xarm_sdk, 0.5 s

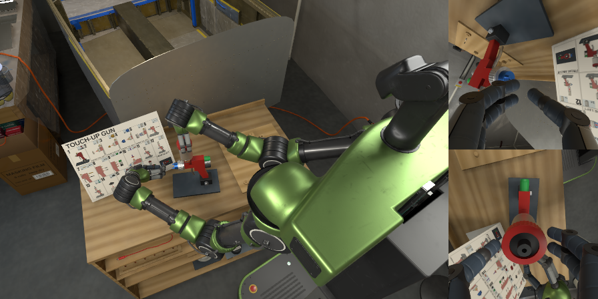R 605 225 1202, 0 1 -100, -96 29 0, 64, tips 0 -40 145, 12 41 147, -12 41 147. L 633 344 1075, 27 -80 -54, 86 45 -25, 11, tips 0 15 146, 12 -13 146, -12 -13 147. Base. Camera -84 457 2066, 52 -32 -79, -53 -85 -1
right.set_servo_cartesian([604.6, 225.3, 1202.2, 179.7, 0.2, -107.1])
right.set_gripper_position(430)
right.move_thumb(0.0, -40.1, 145.0)
right.move_index(11.5, 40.7, 146.8)
right.move_middle(-11.5, 40.9, 146.8)
left.set_servo_cartesian([633.0, 344.1, 1075.3, -155.4, 53.5, 138.2])
left.set_gripper_position(73)
left.move_thumb(0.0, 14.6, 145.6)
left.move_index(11.5, -13.3, 146.4)
left.move_middle(-11.5, -13.4, 146.8)
base.move(0.0, 0.0, 0.0)

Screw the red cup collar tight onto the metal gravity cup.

right.set_servo_cartesian([604.4, 225.5, 1201.8, 180.5, 0.1, -64.7])
right.set_gripper_position(445)
right.move_thumb(0.0, -42.1, 144.9)
right.move_index(11.5, 40.2, 146.8)
left.set_servo_cartesian([633.1, 344.4, 1075.1, -155.4, 53.5, 138.2])
left.set_gripper_position(75)
left.move_thumb(0.0, 14.6, 145.5)
left.move_index(11.5, -13.9, 146.4)
left.move_middle(-11.5, -13.3, 146.9)
base.move(-0.1, 0.0, 0.0)
